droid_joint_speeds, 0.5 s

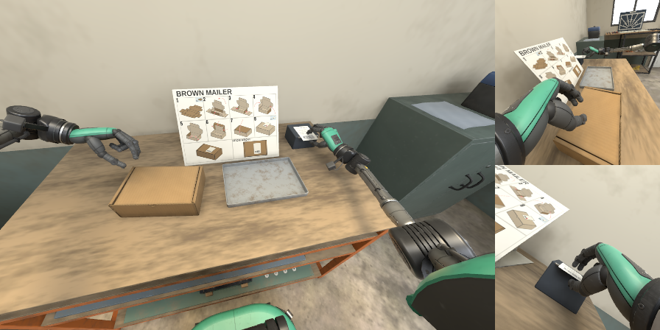R joints 35 38 -8 50 -32 35 68, 690 -445 83, 81 21 -54, 53 14 84, 26, tips 15 26 125, 23 67 125, 6 68 125, -10 40 66, -21 39 60. L joints 89 42 -91 42 -28 86 121, 574 243 164, -38 -47 -79, -49 83 -26, 25, tips 15 -27 125, 24 -67 126, 7 -67 125, -10 -41 66, -21 -39 59. Torso joints 233. Base. Head -12 37. Camera 145 -18 507, 69 -17 -70, -21 -98 3

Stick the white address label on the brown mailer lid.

[0.01, 0.00, -0.01, -0.01, 0.00, 0.00, 0.00, 0.80, 0.000, 0.012, -0.002, 0.000, -0.006, 0.000, 0.000, -0.008, 0.000, 0.000, 0.000, 0.000, 0.000, 0.000, 0.000, 0.00, 0.00, 0.00, -0.01, 0.00, 0.00, 0.00, 0.74, 0.000, 0.000, 0.000, 0.000, 0.000, 0.000, 0.000, 0.000, 0.000, 0.000, 0.000, 0.000, 0.000, 0.000, 0.000, 0.000, 0.000, 0.000, 0.000, 0.00, 0.00]
